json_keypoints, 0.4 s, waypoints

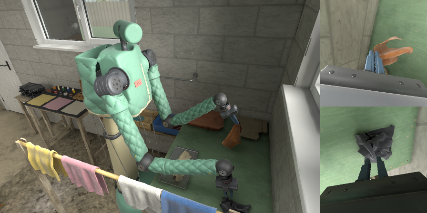R 819 -302 937, 24 -4 -97, 97 0 24, 18. L 795 135 1135, 62 0 -78, -78 -1 -62, 2. Base. Camera 780 -1052 1974, -36 77 -53, 92 39 -6
{"right": {"points": [790.2, -297.6, 1053.6, 800.9, -302.1, 932.7, 837.6, -302.0, 941.8]}, "left": {"points": [720.0, 135.1, 1229.3, 785.9, 135.4, 1128.4, 803.2, 135.6, 1142.1]}, "base": [0.0, 0.0, 0.000]}

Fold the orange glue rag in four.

{"right": {"points": [790.3, -297.9, 1053.5, 801.0, -302.4, 932.6, 837.7, -302.2, 941.7]}, "left": {"points": [743.7, 106.5, 1236.2, 811.9, 107.2, 1136.7, 829.8, 107.4, 1151.8]}, "base": [0.2, 0.0, 0.000]}
